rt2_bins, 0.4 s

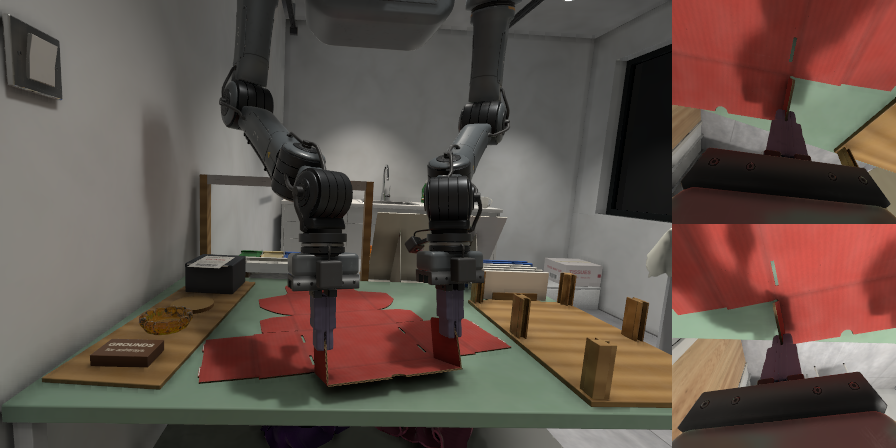R 359 -109 874, 17 3 -99, -21 98 0, 2. L 314 96 873, 16 3 -99, -21 98 0, 2. Base. Camera 833 -132 1100, -99 7 -12, 7 100 4

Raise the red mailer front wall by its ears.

0 123 122 131 133 100 110 254 137 124 132 134 100 109 254 128 128 128
